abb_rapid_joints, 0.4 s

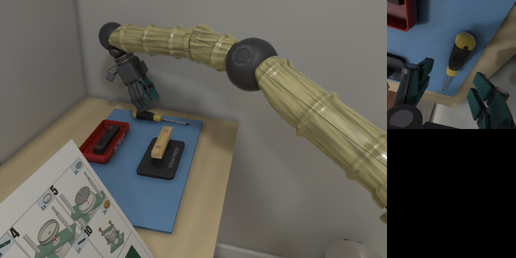R joints 110 26 28 33 -47 -106 -28, 900 -550 883, -44 -15 -88, 33 -95 -1, 70. Torso joints 454. Base. Camera 346 209 1360, 38 -76 -53, -88 -48 7
MoveAbsJ [110.0,25.6,27.8,32.8,-47.3,-106.0,-27.7], vmax, fine, tool0;
g_MoveTo 69.7;
Set_torso [454.2];
Set_base [0.0,0.0,0.0];

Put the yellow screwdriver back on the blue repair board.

MoveAbsJ [119.8,29.7,28.3,42.3,-47.1,-101.8,-24.8], vmax, fine, tool0;
Set_base [0.1,0.0,0.0];
